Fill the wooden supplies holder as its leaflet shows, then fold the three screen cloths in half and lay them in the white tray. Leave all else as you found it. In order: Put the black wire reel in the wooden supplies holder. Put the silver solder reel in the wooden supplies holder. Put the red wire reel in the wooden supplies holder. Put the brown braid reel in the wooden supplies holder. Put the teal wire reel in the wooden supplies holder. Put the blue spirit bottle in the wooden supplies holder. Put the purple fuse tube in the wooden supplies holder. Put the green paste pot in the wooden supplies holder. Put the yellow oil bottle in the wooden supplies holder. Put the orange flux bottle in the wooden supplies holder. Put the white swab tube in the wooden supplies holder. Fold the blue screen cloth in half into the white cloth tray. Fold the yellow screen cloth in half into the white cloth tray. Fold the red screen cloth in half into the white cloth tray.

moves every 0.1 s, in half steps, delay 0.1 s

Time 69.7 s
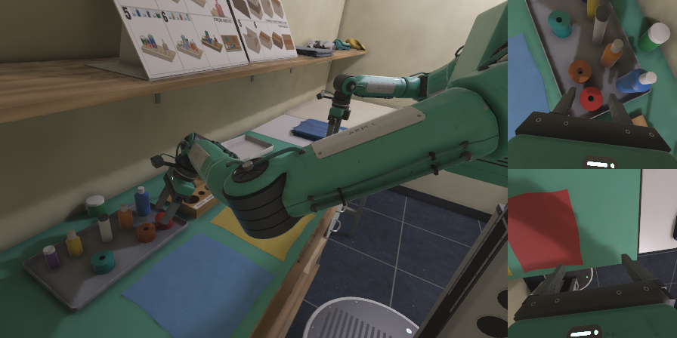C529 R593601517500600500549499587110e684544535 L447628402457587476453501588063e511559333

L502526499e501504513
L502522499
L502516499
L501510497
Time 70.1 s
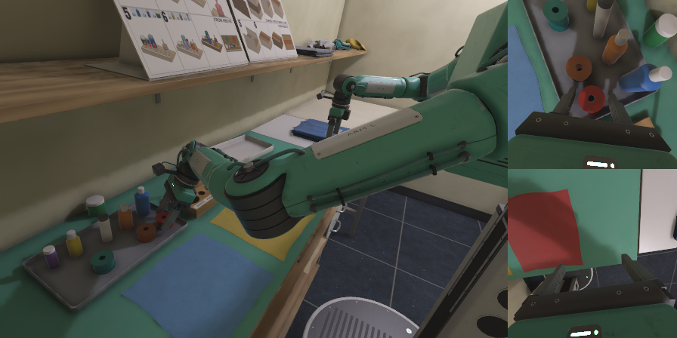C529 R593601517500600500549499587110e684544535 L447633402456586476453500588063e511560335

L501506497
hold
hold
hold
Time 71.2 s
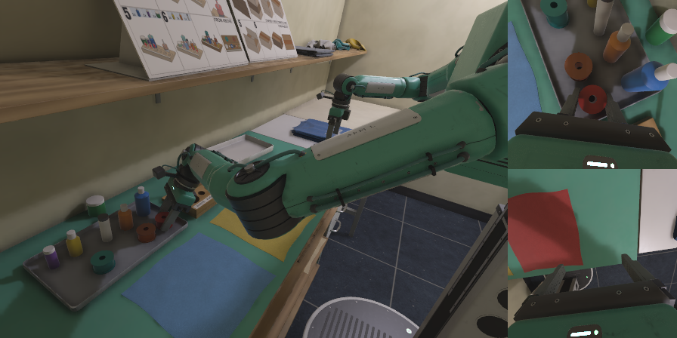C529 R593601517500600500549499587110e684544535 L447635402456587476453500588047e512561335

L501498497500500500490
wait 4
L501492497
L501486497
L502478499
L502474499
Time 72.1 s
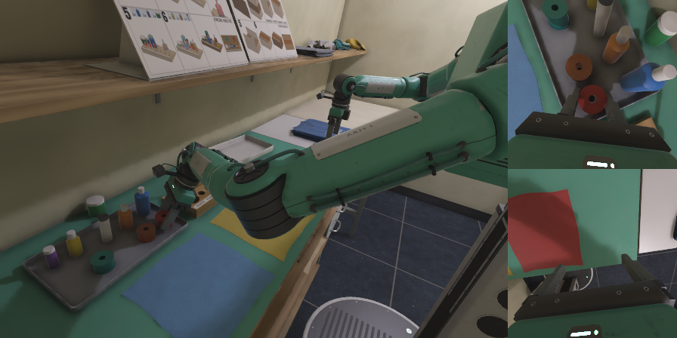C529 R593601517500600500549499587110e684544535 L447634402456587476453500588047e512560335

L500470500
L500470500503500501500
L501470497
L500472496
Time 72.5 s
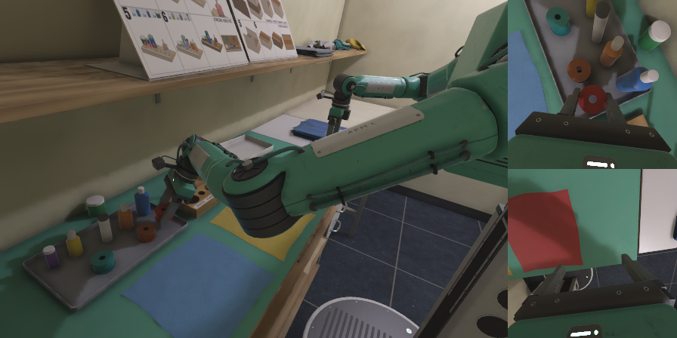C529 R593601517500600500549499587110e684544535 L447628403456587477453500588047e510558333

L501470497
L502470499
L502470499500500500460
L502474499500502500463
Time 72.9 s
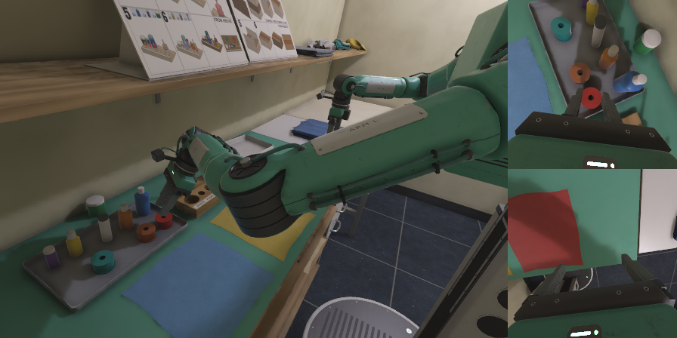C529 R593601517500600500549499587110e684544535 L448623402456587477453499588037e509556331

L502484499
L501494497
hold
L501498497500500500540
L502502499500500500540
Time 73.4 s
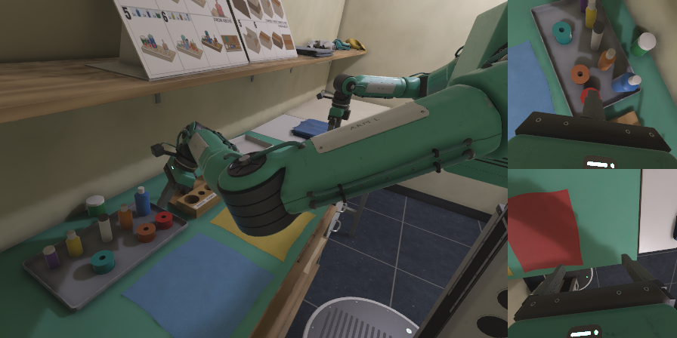C529 R593601517500600500549499587110e684544535 L448619402455587477454499589000e509555330

L502506499500500500540
L501510497500500500540
L501510497
L501510497
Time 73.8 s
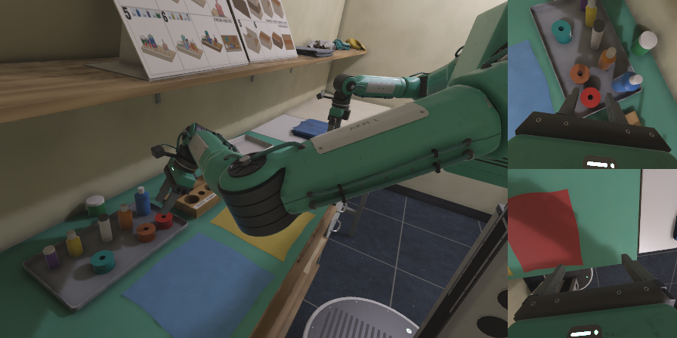C529 R593601517500600500549499587110e684544535 L448620402455587477454499589051e509555331

L502510499
L501514497
L501520497
L501524497
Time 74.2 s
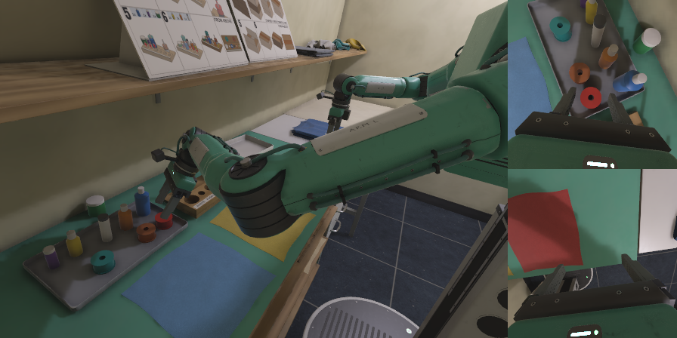C529 R593601517500600500549499587110e684544535 L448623402455587477454499589063e510557331

L502526499
L502528499500498500500
L501528497
L499524498
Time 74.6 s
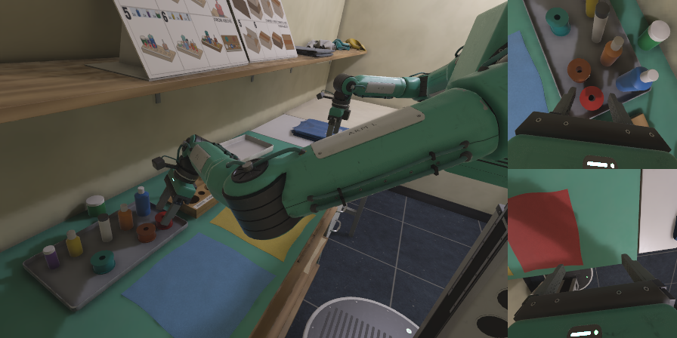C529 R593601517500600500549499587110e684544535 L448629402456587477453500588063e511559333

L499520498
L502516499
L501512497
L501506497
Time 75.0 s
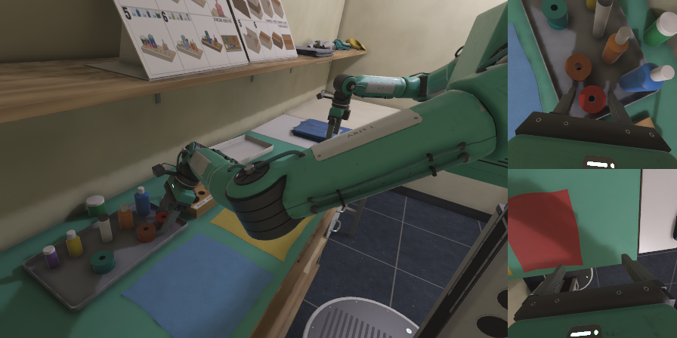C529 R593601517500600500549499587110e684544535 L447634402456587477453500588063e512561335

hold
hold
hold
L501498497500500500460
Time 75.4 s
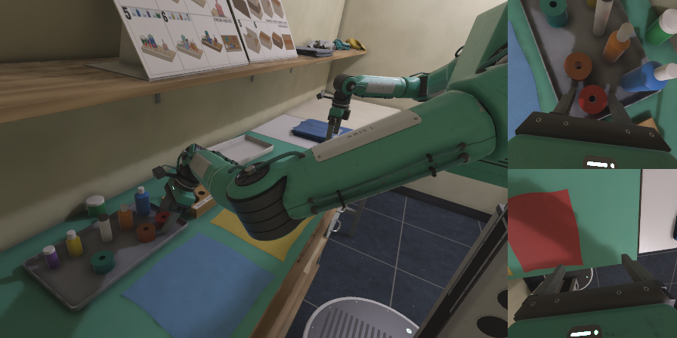C529 R593601517500600500549499587110e684544535 L447635402456587477453500588063e512561335

L501498497500500500460
L501498497500500500460
L501498497500500500490
L501498497500500500490
L502498499500500500490
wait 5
L501492497
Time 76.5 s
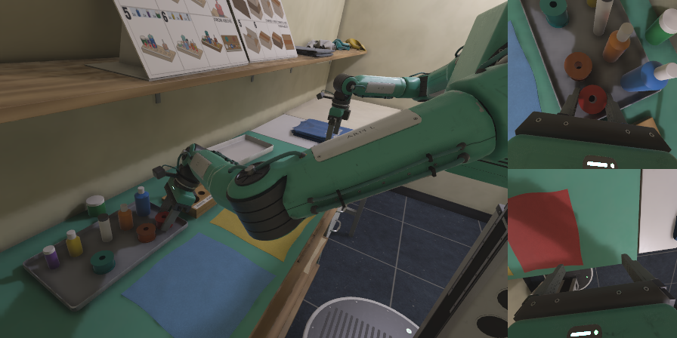C529 R593601517500600500549499587110e684544535 L447635402456587477453500588047e512561335

L501486497
L499478498
L501474497
L501472497
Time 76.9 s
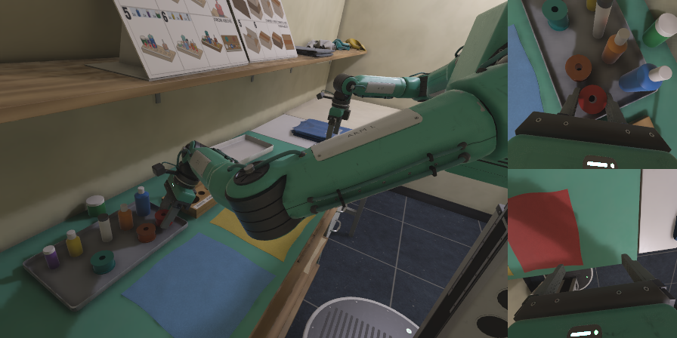C529 R593601517500600500549499587110e684544535 L447632402456587477453500588047e512560334

L502470499
L500470500
L501470497
L501470497
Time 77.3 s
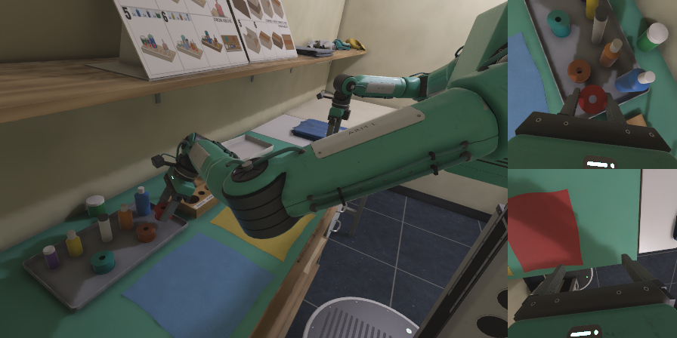C529 R593601517500600500549499587110e684544535 L447626402456587477453500588047e510558333

L501470497
L502470499
L503470501500502500500
L502470504500506500500
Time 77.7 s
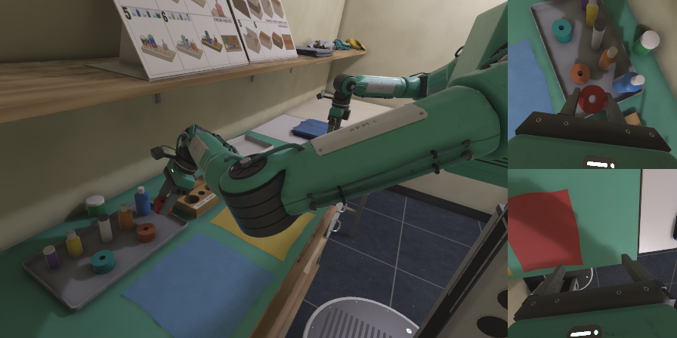C529 R593601517500600500549499587110e684544535 L447621402456587477453500588047e509556331

L503474507500510500500
L507482510500514500500
L508490514500520500500
L510492517500522500500
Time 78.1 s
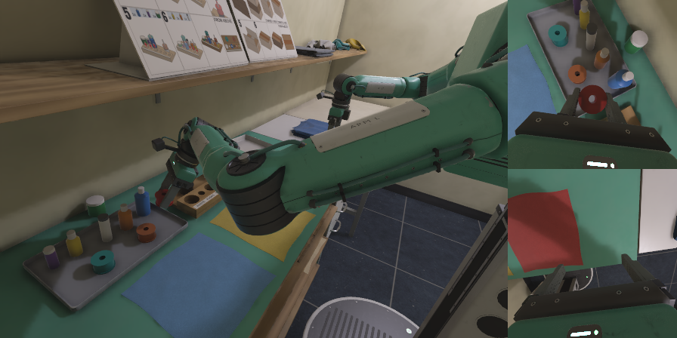C529 R593601517500600500549499587110e684544535 L448616405454587480461500592047e509554330

L511492519500524500500
L512492521500526500500
L511492519500526500500
L511492519502524499500
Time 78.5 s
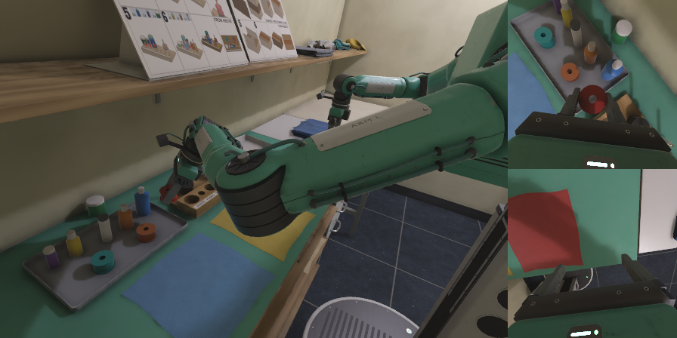C529 R593601517500600500549499587110e684544535 L450615408451586487475500597047e508553328

L511492519502524499500
L511492519500526500500
L511492519500526500500
L512492521500526500500
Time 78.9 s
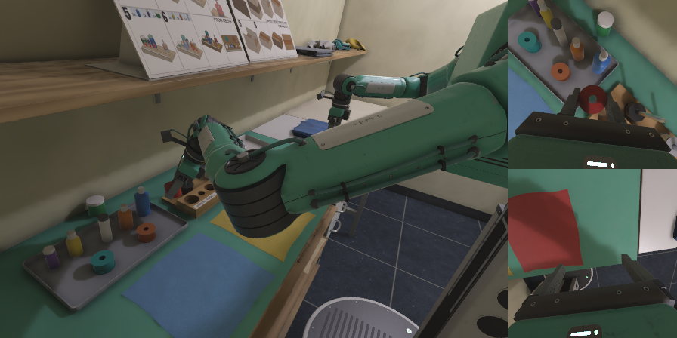C529 R593601517500600500549499587110e684544535 L452614413450587497496500600047e508552327

L512492521502524499500
L512492521500524500500
L511492519500526500500
L513492518500526500500e495488498
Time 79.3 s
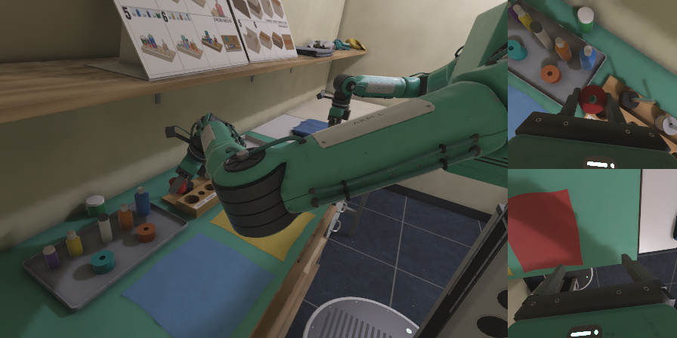C529 R593601517500600500549499587110e684544535 L455613418451587506514501599047e508551326

L513492518502524499500
L512490523502524499500
L511486526500524500500
L513478534500524500500
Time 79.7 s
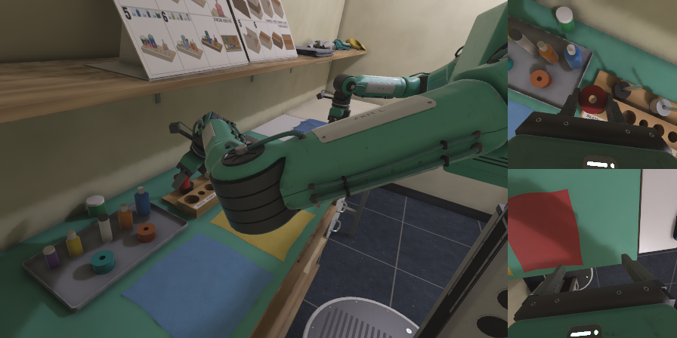C529 R593600517500600500549499587110e684544535 L457611423453587515531500595047e507549325

L515470544500522500500
L516464550500518500500
L512464552500516500500
L504472549503512501500
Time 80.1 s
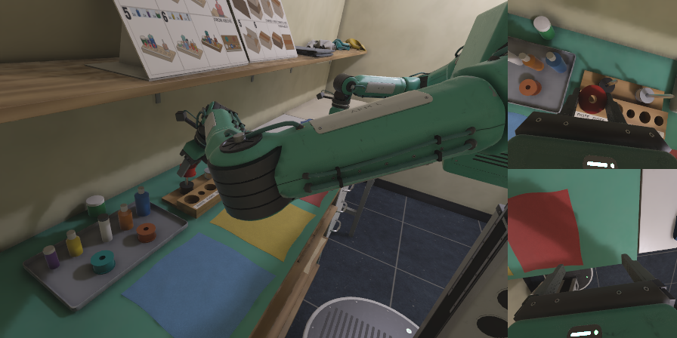C529 R593601517500600500549499587110e684544535 L460605432456587522545500589047e505547329

L495482542503508501500
L485490535500506500500
L481496530
L483500525
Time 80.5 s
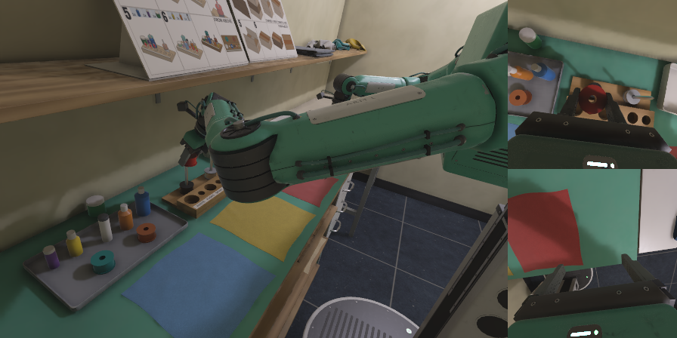C529 R593601517500600500549499587110e684544535 L458602441457587525550500587047e505546336

L486498522
L487496515
L491498509
hold
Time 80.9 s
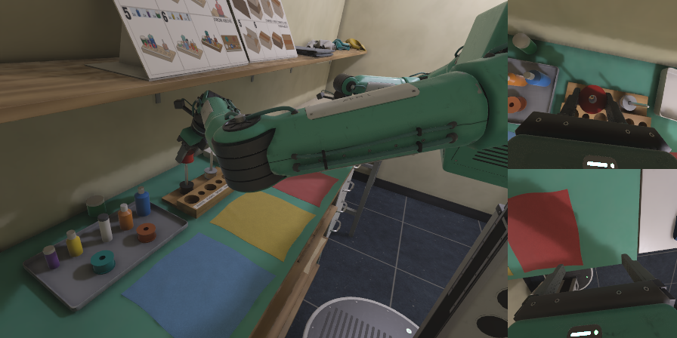C529 R593601517500600500549499587110e684544535 L455603445457587525550500587047e505545342

L500498500
hold
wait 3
L501500497
hold
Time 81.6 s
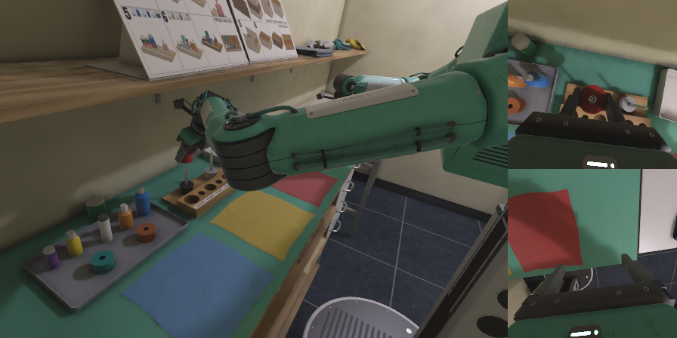C529 R593601517500600500549499587110e684544535 L454603446457587525550500587047e505545343

L501502497
L501504497
L503506497
L501506497
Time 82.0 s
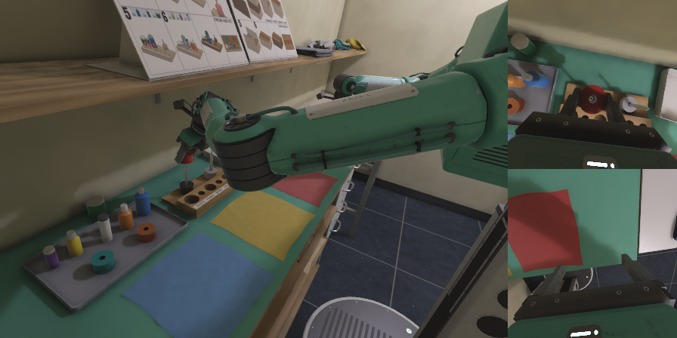C529 R593601517500600500549499587110e684544535 L454604446457587525550500587047e505546344

L501506497
L501508497
L503508497
L503510497
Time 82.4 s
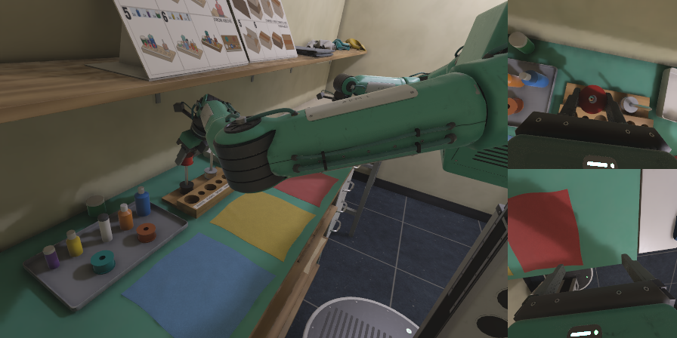C529 R593601517500600500549499587110e684544535 L454605446457587525550500587047e505547344

L501510497
L501510497
L501510497
L503510497
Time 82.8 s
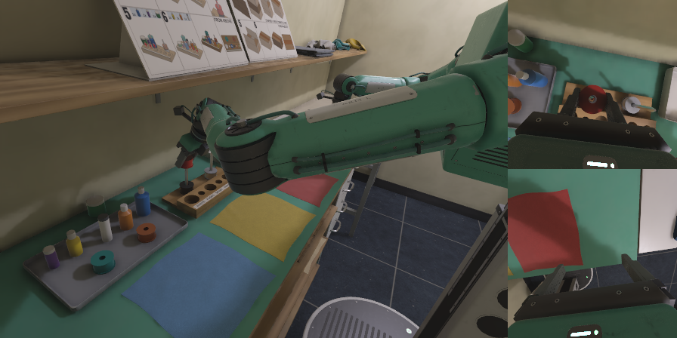C529 R593601517500600500549499587110e684544535 L454608446457587525550500587047e506548344

L501510497
L501508497
L501508497
L501508497
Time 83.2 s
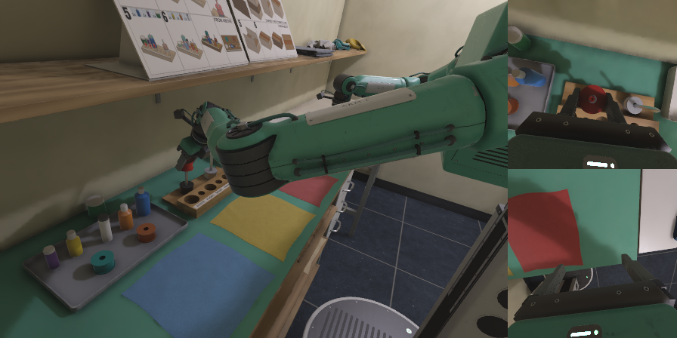C529 R593601517500600500549499587110e684544535 L454611446457587525550500587047e506549344

L501510497
L501510497
L501510497
L503510497
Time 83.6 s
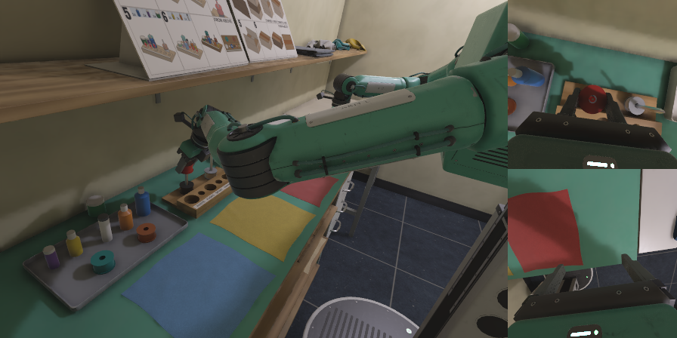C529 R593601517500600500549499587110e684544535 L454613446457587525550500587047e507550345

L503510497
L501508497
L501508497
L501510497
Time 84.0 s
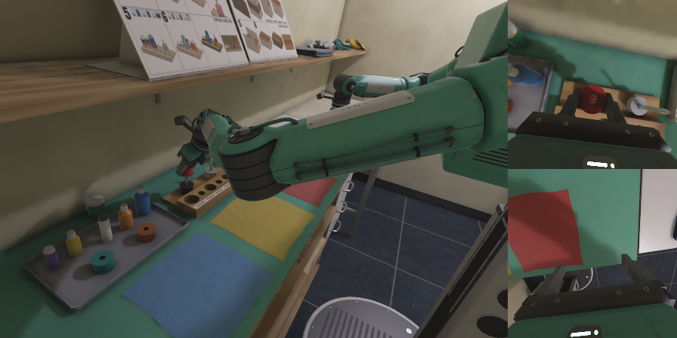C529 R593601517500600500549499587110e684544535 L454615446457587525550500587047e507551345

L501510497
L501508497
L501508497
L501510497
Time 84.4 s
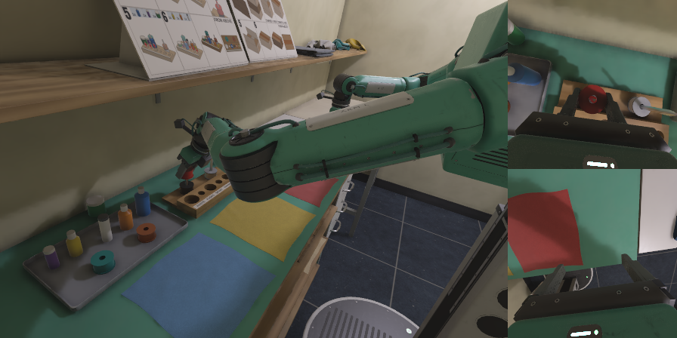C529 R593601517500600500549499587110e684544535 L454618446457587525550500587047e508552345

L501510497
L501508497
L501508497
L503510497
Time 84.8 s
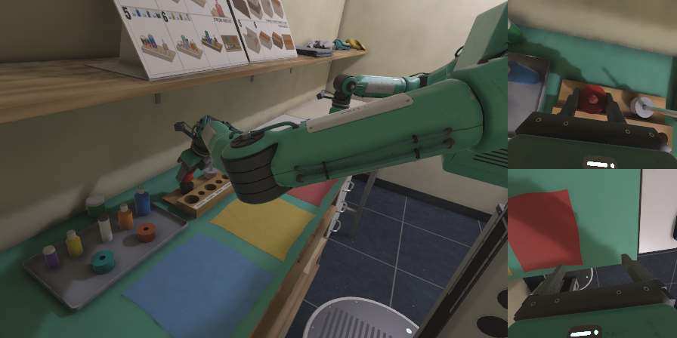C529 R593601517500600500549499587110e684544535 L454620446457587525550500587047e508553346

L504510498
L502508499
L501506497
L501506497
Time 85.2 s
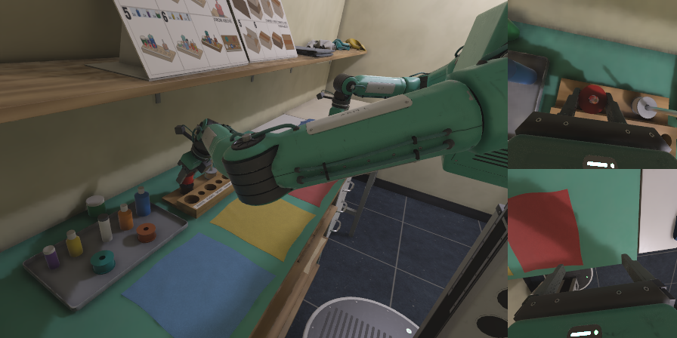C529 R593601517500600500549499587110e684544535 L455623446457587525550500587047e509554347

L501506497501498502500
L501504497
L500502496
L500500496
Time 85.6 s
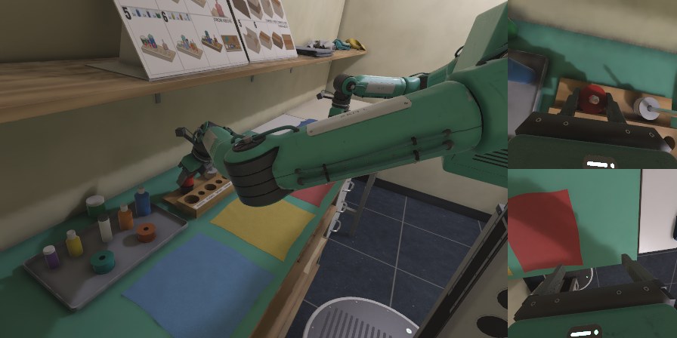C529 R593601517500600500549499587110e684544535 L455624446456586524549500587047e509555347

L501500497
hold
hold
hold
L501498497502500499516
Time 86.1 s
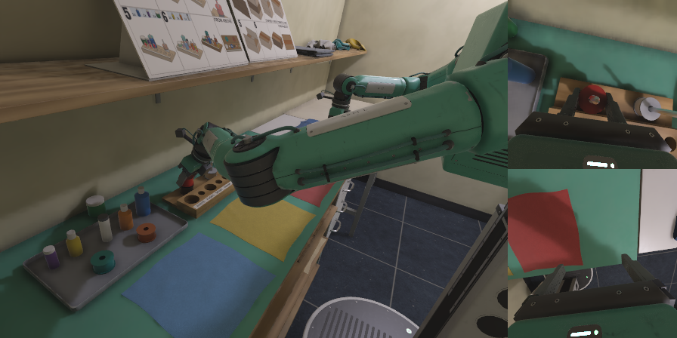C529 R593601517500600500549499587110e684544535 L455625446456586524549500587047e509555347

hold
hold
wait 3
L505496496498500501500
L510492493
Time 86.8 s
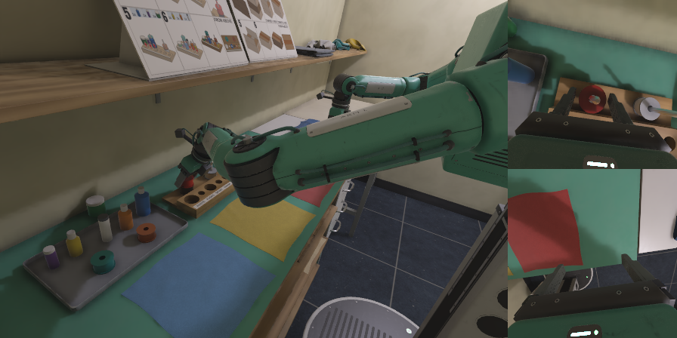C529 R593601517500600500549499587110e684544535 L455625446456586525549500587063e509555347

L515488489
L518484487500502500500
L522482486
L526478484
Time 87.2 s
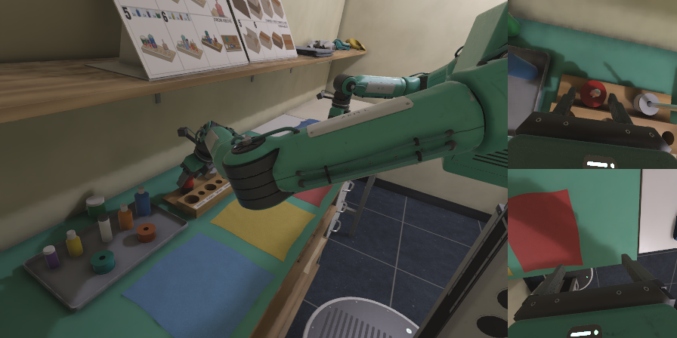C529 R593601517500600500549499587110e684544535 L457623445456587524549501587063e509555344

L530476480
L532476475
L522478466500498500500
L510484458499496498500
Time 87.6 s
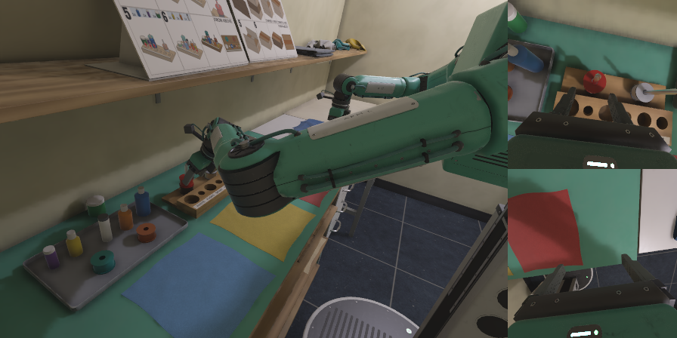C529 R593601517500600500549499587110e684544535 L463618441456586525550501587063e508553338

L492492447501492497500
L478500435502490499500
L467504425500488500500
L463504422500488500500
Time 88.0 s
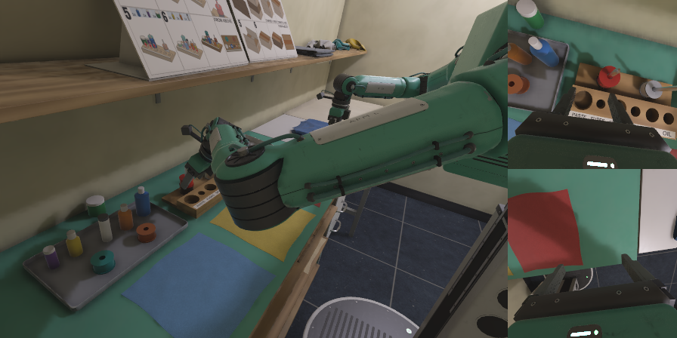C529 R593601517500600500549499587110e684544535 L463616432456587523546500589063e508552328

L460504421500488500500
L462504420500488500500
L463504422500488500500
L466504428500488500500
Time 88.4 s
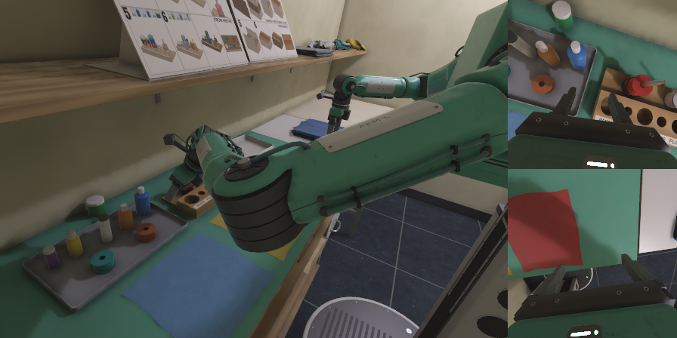C529 R593600517500600500549499587110e684544535 L454618415454587519538500593063e508551318

L468504433500488500500
L470504439500490500500e502488475
L472506447498492501500
L475506454498494501500
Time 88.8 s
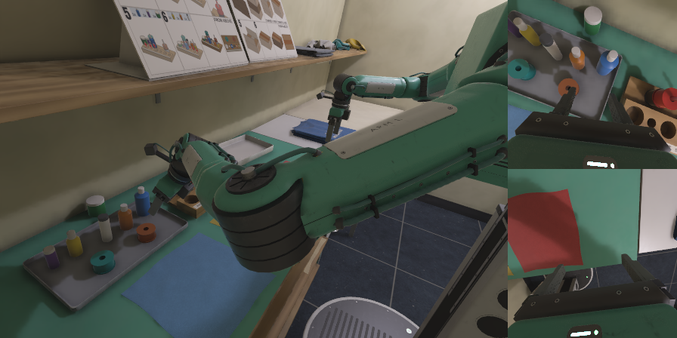C529 R593600517500600500549499587110e684544535 L447619402453587515531500595063e510549310

L481510462500494500500
L482512469
L486514478
L488514483
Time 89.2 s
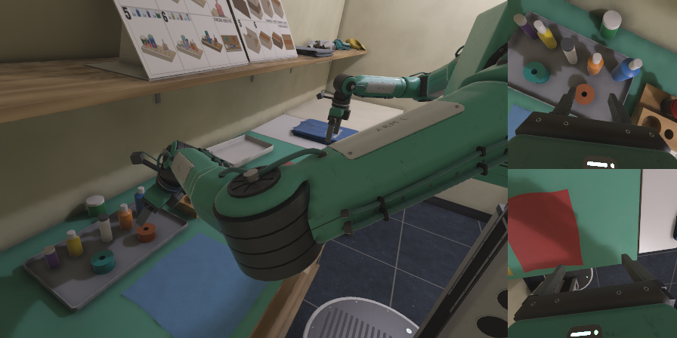C529 R593600517500600500549499587110e684544535 L442622393452587513526500596063e510548307

L492512486
L496510491
L498504495
hold
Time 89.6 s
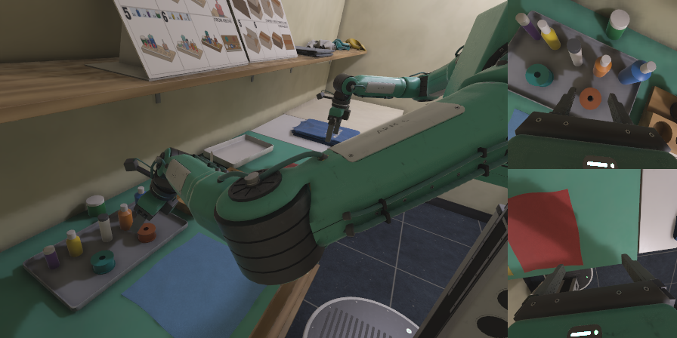C529 R593600517500600500549499587110e684544535 L439624390452587513526500596063e511549306

hold
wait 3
L503498501
hold
hold
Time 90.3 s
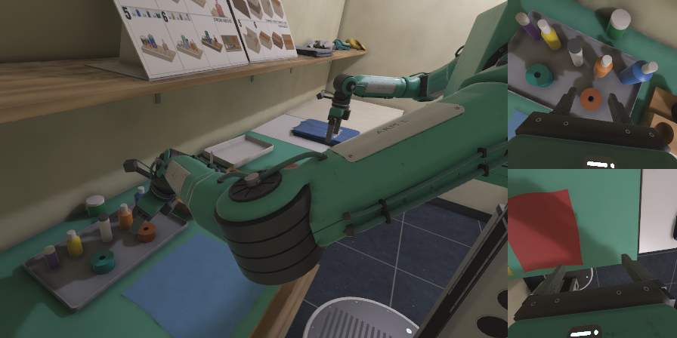C529 R593600517500600500549499587110e684544535 L439625390452587513526500596063e511549307

hold
L501502497
L501508497
L504516498
L504520500501500502500
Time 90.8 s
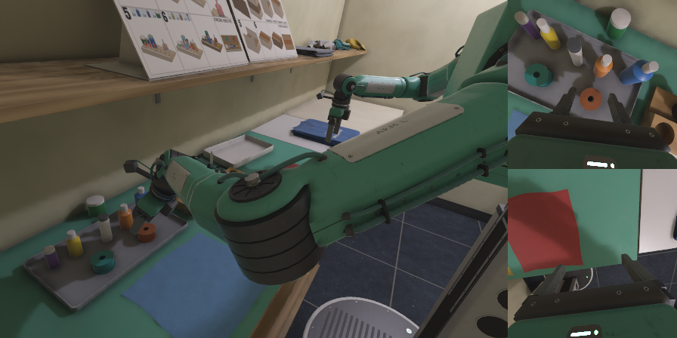C529 R593600517500600500549499587110e684544535 L439626390452587513526500596063e511549307

L502524499
L502524499
L502524499
L504522498
